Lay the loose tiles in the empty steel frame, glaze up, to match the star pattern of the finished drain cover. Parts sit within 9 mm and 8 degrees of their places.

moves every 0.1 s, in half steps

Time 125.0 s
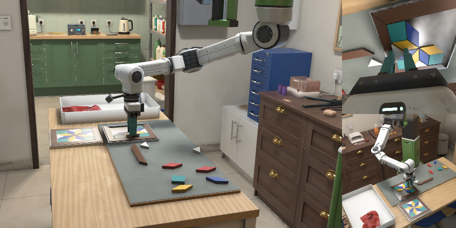C516 R467625627500600500474500597027e528560682

R499514498
R500514500
R502512499
R502508499
R500504500
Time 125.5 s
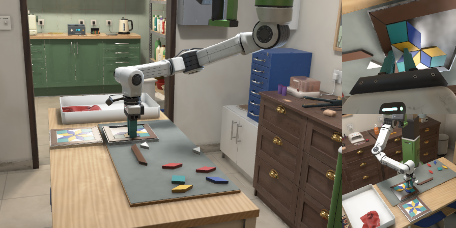C516 R467627627500600500474500597027e528561681

hold
hold
R500502500500500500510
R500502500500500500506
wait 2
R502498499
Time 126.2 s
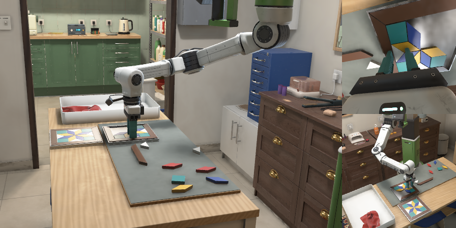C516 R467627627500600500474500597033e528561681

R502490499
R501482497
R508484488
R520490475
R534496456500504500503e500508494
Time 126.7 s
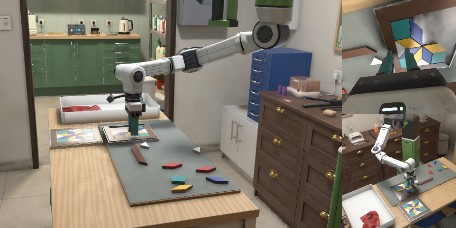C516 R469623624500600500474500597033e528560682

R547498440500506500500e499516486
R557500426500506500500
R563502419500506500500
R564502418500506500500
R566502418500506500500
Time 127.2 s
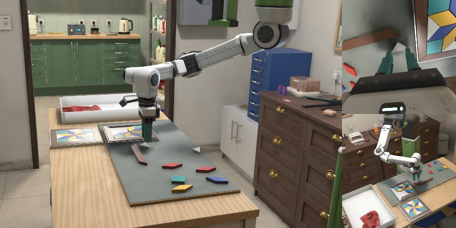C516 R482623607500600500479500598036e526565675

R565502416500508500500
R564502417500508500500
R564502417499506498500e486518443
R565502416499506498500e488520438
R566502418500506500500
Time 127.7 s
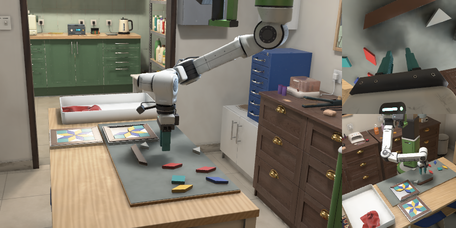C516 R501623581500600500487500599036e522570661

R565502416500506500500
R564502417500506500500
R564502417500508500500
R564502418500508500500
R564502418500506500500
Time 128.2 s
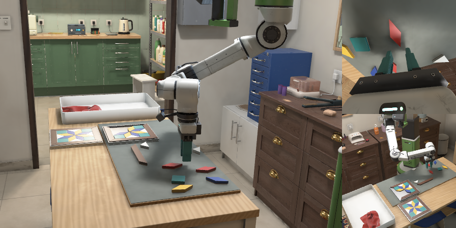C516 R518623559500600501493499600036e520573641

R564502417498506501500e505510416
R564504418498506501500
R558506425500506500500
R549508435500506500500
R535510454
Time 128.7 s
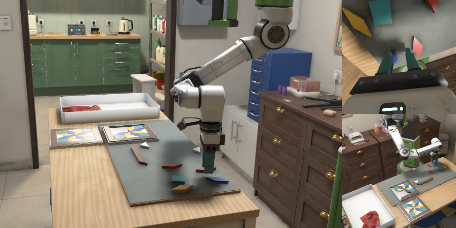C516 R534624538500600501499499600036e522574619

R525512471
R513510484
hold
R501502497
R500502500499502498500
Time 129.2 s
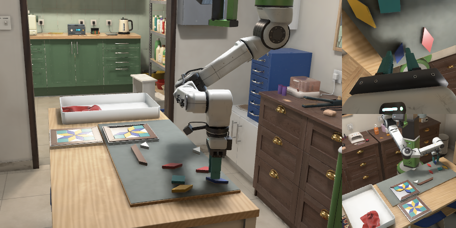C516 R537625533500600500499500600036e523575614

R500502500
R500502500500500500500
R500502500
hold
hold
hold
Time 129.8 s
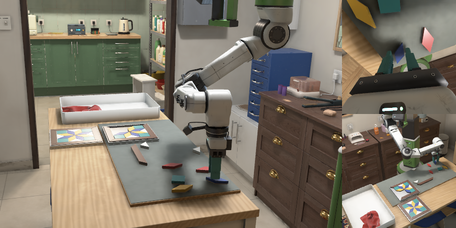C516 R537625533500600500500500600036e523575615

R500516500
R500528500500500500488
R502524499
R502514499
hold
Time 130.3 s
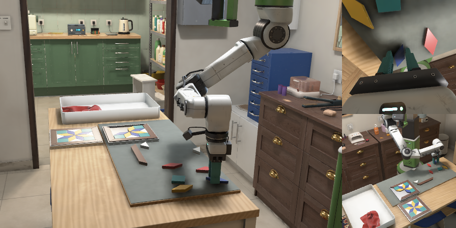C516 R537629533500600500500500600031e524576615

hold
hold
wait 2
R500486500
R499470503
R490468513500502500500
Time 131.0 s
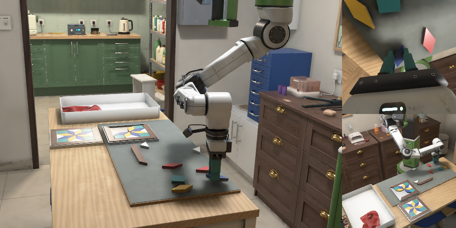C516 R537626534500600500500500600027e523575615

R481476527500504500500
R467482546500506500500
R454488563500508500500e475478566
R444494576500510500500e476476581
R439498585500510500500
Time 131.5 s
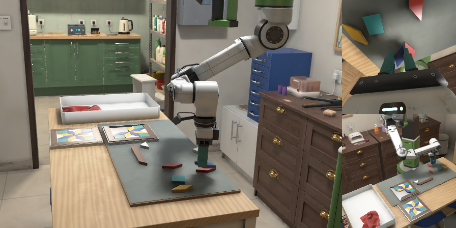C516 R527621547499600500506501600027e519572630

R440502586502510499500
R438502587502512499500
R437502585500512500500
R438502587500512500500
R438502587502512499500
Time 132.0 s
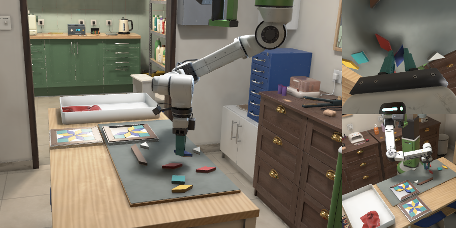C516 R511621571500600500517500599027e520570653

R437500585502512499500
R437502585500510500500
R437502585501510502500e521492563
R438502587501512502500
R437502585500512500500
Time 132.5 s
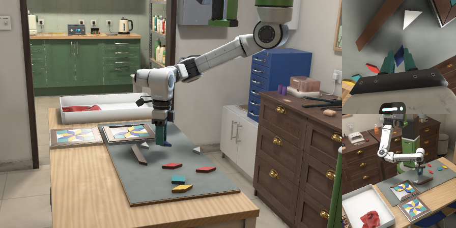C516 R494621595500600500527500596027e526568671

R435502586500512500500
R438502587500512500500
R438502587501512502500
R437500585501510502500
R437500585500510500500
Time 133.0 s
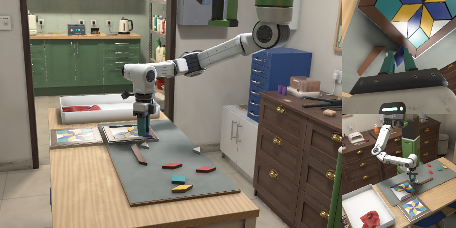C516 R477621618500600500537500593027e530564682

R438502587500512500500
R438502587501512502500
R439502585501512502500e500486511
R444506576500510500500e497490503
R451510567500508500500
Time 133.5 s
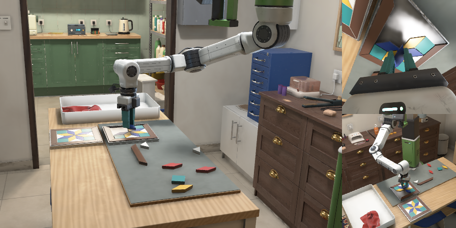C516 R461622642500600500547500588027e531560686

R464514549501506502500
R478516530501504502500
R489512515
R496506506
hold
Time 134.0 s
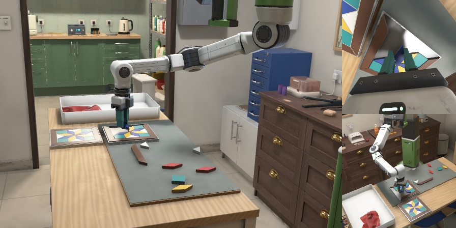C516 R455624649500600500549500587027e530560685

R500502500
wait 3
R498504501
R498508501
R500512500
R500514500502500499500
R500516500
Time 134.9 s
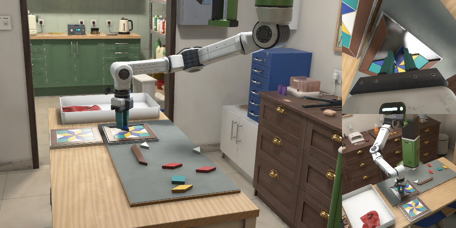C516 R455626650500600500550500587027e530560684

R499516498
hold
R502506499
hold
hold
